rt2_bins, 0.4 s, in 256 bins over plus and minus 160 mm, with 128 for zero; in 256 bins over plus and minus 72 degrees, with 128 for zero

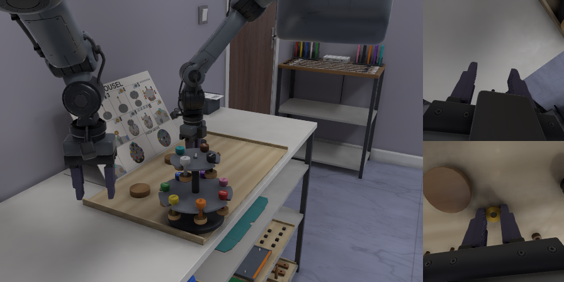R 438 -356 840, 0 0 -100, -18 -98 0, 25. L 427 208 1001, 0 0 -100, -91 -41 0, 53. Base. Camera -47 820 1420, 31 -87 -38, -94 -34 0

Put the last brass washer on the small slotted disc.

0 128 128 160 128 128 128 255 128 128 128 128 128 128 111 128 128 128
